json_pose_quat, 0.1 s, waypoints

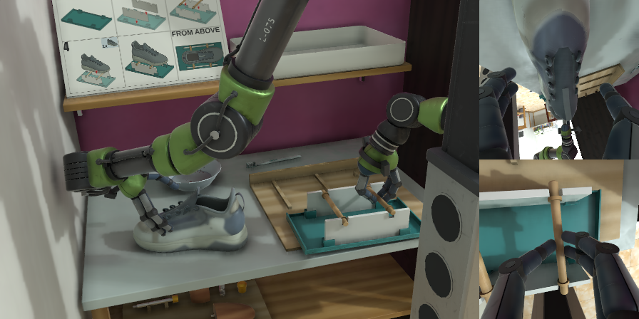R 343 -31 845, 19 -18 -97, -4 -98 17, 6, tips 0 -11 145, 12 11 146, -12 11 146. L 418 456 867, 5 -64 -77, 90 -30 31, 116, tips 0 67 145, 12 -66 147, -12 -66 147. Base. Camera -628 509 1458, 89 -19 -42, -23 -97 -5
{"right": {"position": [0.343, -0.031, 0.845], "rotation": [0.088, 0.991, -0.011, 0.098], "gripper": 0.006, "thumb": [0.000, -0.011, 0.145], "index": [0.012, 0.011, 0.146], "middle": [-0.012, 0.011, 0.146]}, "left": {"position": [0.418, 0.456, 0.867], "rotation": [0.299, 0.790, 0.510, -0.161], "gripper": 0.116, "thumb": [0.000, 0.067, 0.145], "index": [0.012, -0.066, 0.147], "middle": [-0.012, -0.066, 0.147]}, "base": [0.000, 0.000, 0.000]}

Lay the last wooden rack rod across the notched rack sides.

{"right": {"position": [0.341, -0.031, 0.840], "rotation": [0.091, 0.988, -0.013, 0.127], "gripper": 0.000, "thumb": [0.000, 0.007, 0.137], "index": [0.012, -0.006, 0.138], "middle": [-0.012, -0.004, 0.139]}, "left": {"position": [0.419, 0.456, 0.867], "rotation": [0.301, 0.789, 0.511, -0.160], "thumb": [0.000, 0.068, 0.145]}}
